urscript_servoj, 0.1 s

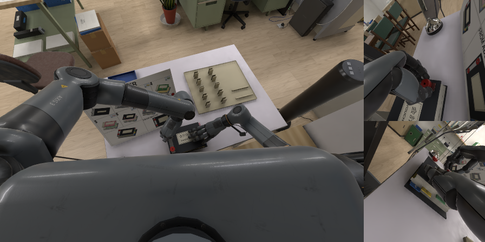R joints -1 34 -30 69 -88 69 58, 324 -156 726, -2 24 -97, -25 94 24, 28, tips 58 103 74, 33 143 96, 6 153 101, -22 145 97. L joints 62 21 -102 90 91 -84 -134, 331 49 784, 0 0 -100, 79 -61 0, 15, tips 18 -33 122, 25 -65 124, 6 -64 124, -13 -42 57. Torso joints 770. Base. Head -4 68. Camera 105 -3 1500, 38 -3 -93, -7 -100 0
servoj([-0.0255, 0.5994, -0.5202, 1.1959, -1.5289, 1.2008, 1.0101]) # right
rq_move(180) # right
set_thumb([0.058, 0.103, 0.074]) # right
set_index([0.033, 0.143, 0.096]) # right
set_middle([0.006, 0.153, 0.101]) # right
set_ring([-0.022, 0.145, 0.097]) # right
servoj([1.0876, 0.3623, -1.7871, 1.5778, 1.5848, -1.4675, -2.3346]) # left
rq_move(216) # left
set_thumb([0.018, -0.033, 0.122]) # left
set_index([0.025, -0.065, 0.124]) # left
set_middle([0.006, -0.064, 0.124]) # left
set_ring([-0.013, -0.042, 0.057]) # left
set_torso([0.770])
set_base([0.000, 0.000, 0.0000])
set_head([-0.0663, 1.1855])

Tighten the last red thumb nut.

servoj([-0.0219, 0.6093, -0.5409, 1.2099, -1.5856, 1.1602, 1.0578]) # right
rq_move(220) # right
set_thumb([0.058, 0.104, 0.074]) # right
set_index([0.034, 0.142, 0.097]) # right
set_middle([0.004, 0.128, 0.121]) # right
servoj([1.1478, 0.2843, -1.9054, 1.6355, 1.4409, -1.5357, -2.5619]) # left
rq_move(254) # left
set_thumb([0.019, -0.050, 0.116]) # left
set_index([0.024, -0.055, 0.121]) # left
set_middle([0.006, -0.056, 0.121]) # left
set_base([0.000, 0.000, 0.0001])
